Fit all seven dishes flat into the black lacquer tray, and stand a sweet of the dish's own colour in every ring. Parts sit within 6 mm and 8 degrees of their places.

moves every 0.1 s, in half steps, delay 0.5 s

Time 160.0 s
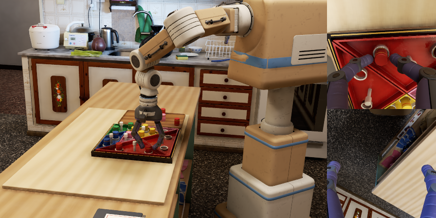C519 R593569715500600500411500454126t500426646i500574647e646496705 L493639558501600500401501517030t500523646i500477646e518535525

L512490581496482500500
L517496615496474500500e404522572
L520498634493470501500e381526607
L520498639493468501500
L522496640493466501500
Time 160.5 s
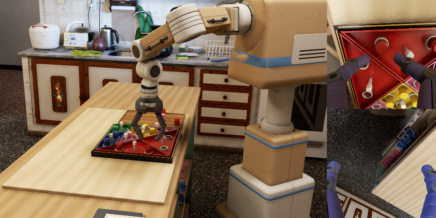C519 R593569715500600500411500454126t500426646i500574647e646496705 L493632561502600499401502514036t500527646i500474646e519533524

L525496644494466499500
L524496641494468499500
L524496641495468497500e465500671
L525498639495468497500e486488666
L522496640494468499500e505480665
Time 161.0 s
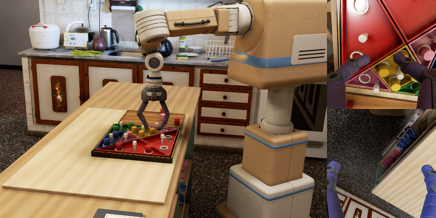C519 R593569715500600500411500454126t500426646i500574647e646496705 L497632592501600494400501491036t500527646i500474646e495537545

L519496627494470499500e519488641
L515502600496476498500
L512512567499484497500
L508518531
L503518511
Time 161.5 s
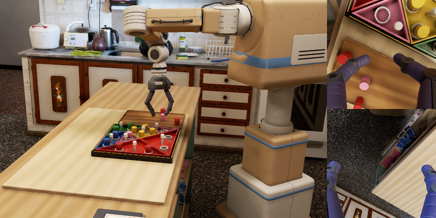C519 R593569715500600500411500454126t500426646i500574647e646496705 L502632628505599488407500463036t500527646i500474646e481538589

L503512499
hold
hold
L503496499
Lt500496500i500505500
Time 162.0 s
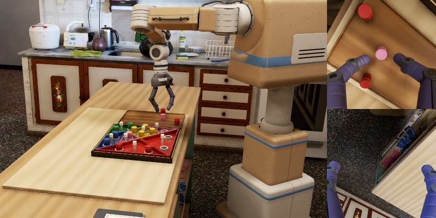C519 R593569715500600500411500454126t500426646i500574647e646495705 L505635647509599486414500449036t500527646i500474646e486538613

L503504499
L504514497t500496500
L504520497t500496500i500505500
L504518497t500496500i500505500
L503512499500498500500t500496500
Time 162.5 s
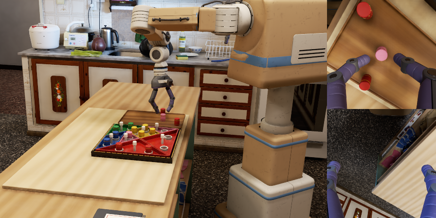C519 R593569715500600500411500454126t500426646i500574647e646495705 L504636648508599487414500449036t500527646i500474646e486539613

Lt500496500i500505500
L503500499t500496500i500505500
Lt500499500i500502499
Lt500496498i500507497
Lt500493497i500511495
